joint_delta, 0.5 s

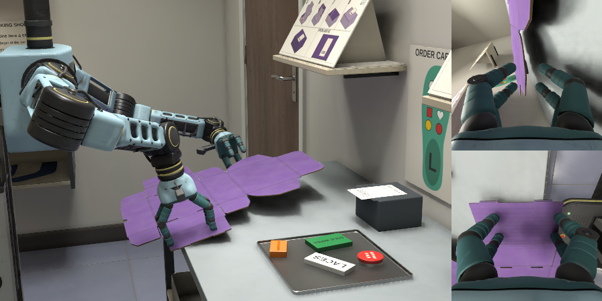R joints 55 90 -81 140 -124 65 58, 360 -298 822, 25 -1 -97, -97 1 -25, 84, tips 19 -50 131, 19 50 131, -19 50 131, -19 -50 131. L joints 46 32 -47 52 -46 71 69, 590 125 861, 13 -97 -21, 19 23 -96, 33, tips 19 26 130, 19 -24 130, -19 -24 130, -19 24 130. Torso joints 658. Base. Camera 136 -1579 1326, 23 94 -24, 97 -24 -3

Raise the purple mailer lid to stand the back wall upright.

R498499498500492499504501t500500500i500500500m500501500r500500500 L496474485537486443524483t500491500i500511499m500511499r500489499 B500500500
